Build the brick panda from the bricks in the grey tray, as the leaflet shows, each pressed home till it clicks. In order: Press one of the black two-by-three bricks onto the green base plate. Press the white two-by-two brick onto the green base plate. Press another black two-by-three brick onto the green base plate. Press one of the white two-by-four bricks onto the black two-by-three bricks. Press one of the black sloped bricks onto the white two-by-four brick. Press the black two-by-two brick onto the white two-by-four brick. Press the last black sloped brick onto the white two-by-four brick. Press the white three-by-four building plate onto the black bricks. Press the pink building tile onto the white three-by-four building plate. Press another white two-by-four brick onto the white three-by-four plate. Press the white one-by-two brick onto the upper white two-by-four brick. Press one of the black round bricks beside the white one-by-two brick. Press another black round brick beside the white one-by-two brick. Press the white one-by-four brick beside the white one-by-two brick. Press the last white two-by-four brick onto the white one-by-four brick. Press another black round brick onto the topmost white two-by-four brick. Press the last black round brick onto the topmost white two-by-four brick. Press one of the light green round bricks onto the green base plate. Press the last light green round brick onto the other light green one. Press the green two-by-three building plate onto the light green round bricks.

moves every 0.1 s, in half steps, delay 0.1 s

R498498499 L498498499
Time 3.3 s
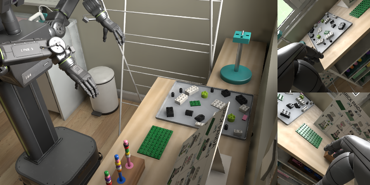C538 R436659464500600500588500453081t513490603i518589604m503590605r489590602l476588586e356600430 L455655557500600500412500547081t513510603i518411604m503411605r489410602l476412586e409606639

hold
Li501500500r500509501l500502501
Lm501500500r500536496l502520506
Li502500500m502500500r502554473l505545497
Lr502545457l506552474
Lr502521459l504534460
hold
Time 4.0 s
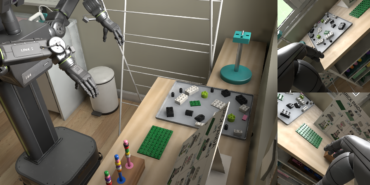C538 R436659464500600500588500453081t513490603i518589604m503590605r489590602l476588586e356600430 L455655557500600500412500547081t513510603i519411604m505411605r491463579l480456584e409606639

Ll500501487
Li500501500r500500497l500499495
R493494495 L492494504t500494501i500509501m500506500
R486486485499498497500 L486486510499502497500t500489501i500514501m500512500
R473470467496492492500 L474468521496504494500t500488501i500514501m500512500
